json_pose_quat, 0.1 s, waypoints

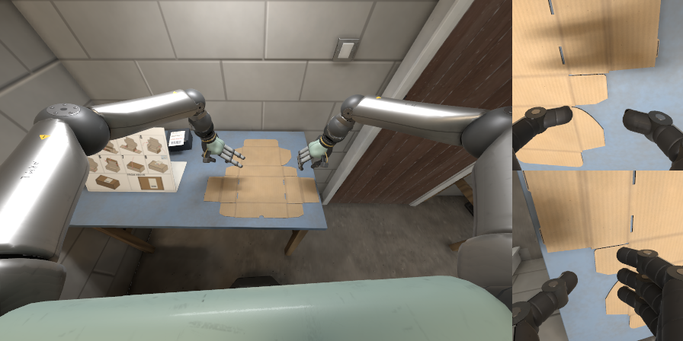R 609 -262 118, 8 23 -97, 6 97 23, 40, tips 0 -30 145, 23 28 147, 0 28 147, -23 28 147. L 649 128 115, 3 -15 -99, 25 96 -13, 45, tips 0 32 129, 23 -103 129, 0 -30 130, -23 -103 129. Base. Head -3 52. Camera 132 -5 708, 61 -3 -79, -5 -100 0
{"right": {"position": [0.609, -0.262, 0.118], "rotation": [0.039, 0.034, 0.992, 0.117], "gripper": 0.040, "thumb": [0.000, -0.030, 0.145], "index": [0.023, 0.028, 0.147], "middle": [0.000, 0.028, 0.147], "ring": [-0.023, 0.028, 0.147]}, "left": {"position": [0.649, 0.128, 0.115], "rotation": [0.024, 0.123, 0.990, -0.071], "gripper": 0.045, "thumb": [0.000, 0.032, 0.129], "index": [0.023, -0.103, 0.129], "middle": [0.000, -0.030, 0.130], "ring": [-0.023, -0.103, 0.129]}, "base": [0.000, 0.000, 0.000], "head": [-0.054, 0.906]}

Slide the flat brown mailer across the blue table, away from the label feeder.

{"right": {"position": [0.623, -0.265, 0.113], "rotation": [0.039, 0.035, 0.992, 0.115], "gripper": 0.039, "thumb": [0.000, -0.029, 0.145], "index": [0.023, 0.027, 0.146], "middle": [0.000, 0.027, 0.146], "ring": [-0.023, 0.027, 0.146]}, "left": {"position": [0.655, 0.137, 0.094], "rotation": [0.027, 0.044, 0.996, -0.068], "index": [0.023, -0.102, 0.129], "middle": [0.000, -0.031, 0.130], "ring": [-0.023, -0.102, 0.129]}, "base": [0.000, 0.000, -0.001], "head": [-0.057, 0.904]}
